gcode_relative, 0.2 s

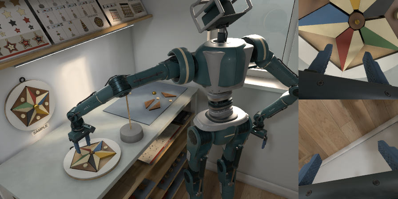R 39 -333 632, 0 2 -100, 95 33 1, 110. L 102 757 912, -1 1 -100, -63 78 1, 60. Base. Camera -932 663 1700, 84 -24 -48, -31 -95 -8

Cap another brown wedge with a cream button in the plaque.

T2 G91 G1 X12.0 Y-4.6 Z21.9 A0.2 B-0.3 C-0.7 S59.8
